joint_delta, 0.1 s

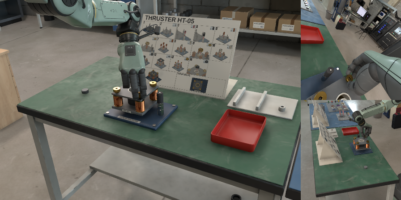R joints -18 45 31 -18 -108 150, 615 97 108, 1 0 -100, -67 -74 0, 13, tips 12 40 147, 32 72 149, 8 72 149, -13 50 69. Torso joints 824. Base. Camera 18 -589 565, 60 64 -47, 71 -71 -5

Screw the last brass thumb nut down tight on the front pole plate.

R502501499500501499487t509512497i498494498m500494497r500500500 B500500500
